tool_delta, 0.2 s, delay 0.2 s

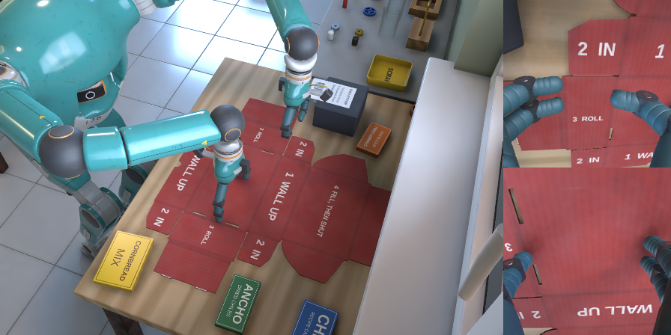R -47 978 711, 1 100 1, 37 -1 93, 115, tips 0 -67 145, 12 65 147, -12 65 147. L 100 945 890, -3 99 -10, -37 -11 -92, 43, tips 0 31 130, 12 -30 131, -12 -30 131. Base. Camera 1000, 0 78 63, 100 0 0

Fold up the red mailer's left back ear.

R500500504500500500501t500500500i500500500m500500500 L504496537500500500501t500501500i500500500m500500500 B500500500
